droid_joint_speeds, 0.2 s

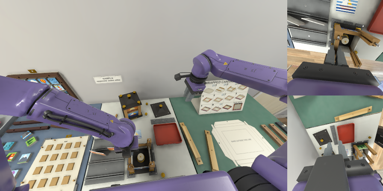R joints 143 62 47 113 79 106 -80, 449 -290 303, 0 0 -100, -100 3 0, 22. L joints 140 12 52 138 -44 -49 -75, 248 47 167, -8 0 -100, -1 -100 0, 10. Torso joints 787. Base. Camera 129 -9 702, 67 -8 -74, -11 -99 0

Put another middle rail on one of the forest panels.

[0.00, 0.00, 0.00, 0.00, 0.00, 0.00, -0.01, 0.76, 0.07, -0.25, -0.07, 0.07, -0.35, 0.31, 0.24, 1.00, 0.000, 0.000, 0.000, 0.00]
